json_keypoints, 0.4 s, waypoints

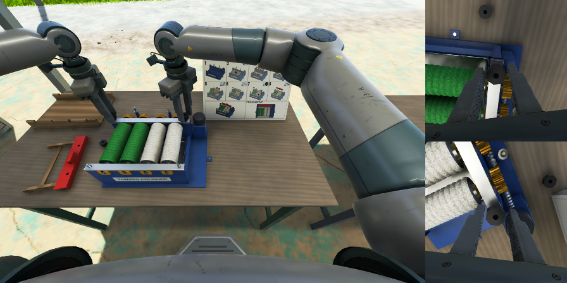R 584 109 146, 0 0 -100, 84 -54 0, 37. L 582 394 147, 0 0 -100, 97 25 0, 37. Base. Head 0 52. Camera 131 3 565, 61 0 -79, 0 -100 0
{"right": {"points": [584.2, 109.4, 266.0, 559.9, 124.4, 146.0, 607.7, 93.9, 145.9]}, "left": {"points": [583.0, 394.8, 267.0, 610.0, 401.5, 146.9, 554.9, 387.4, 147.1]}, "base": [0.0, 0.0, 0.000], "head": [0.001, 0.909]}

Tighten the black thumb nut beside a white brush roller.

{"right": {"points": [584.4, 109.4, 266.1, 577.4, 116.8, 146.1, 590.2, 101.4, 146.1]}, "left": {"points": [583.2, 394.7, 266.9, 592.5, 393.9, 146.9, 572.5, 394.9, 147.0]}, "base": [0.0, 0.1, 0.000], "head": [0.003, 0.909]}
